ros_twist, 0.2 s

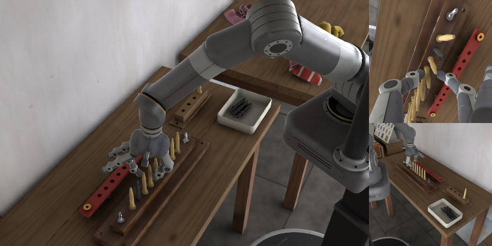R 384 477 940, 7 7 -99, 74 67 10, 28, tips 0 -26 175, 30 125 157, 0 25 178, -30 125 157. Base. Camera -414 982 1965, 58 -47 -66, -62 -78 1

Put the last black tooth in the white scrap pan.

twist: {linear: {x: -0.057, y: 0.135, z: 0.003}, angular: {x: -0.02, y: -0.01, z: 0.00}}
gripper: {position: 0.029}
thumb: {thumb_x: 0.000, thumb_y: 0.000, thumb_z: 0.000}
index: {index_x: 0.000, index_y: 0.000, index_z: 0.000}
middle: {middle_x: 0.000, middle_y: 0.000, middle_z: 0.000}
ring: {ring_x: 0.000, ring_y: 0.000, ring_z: 0.000}
cmd_vel: {linear: {x: 0.000, y: 0.000}, angular: {z: 0.00}}
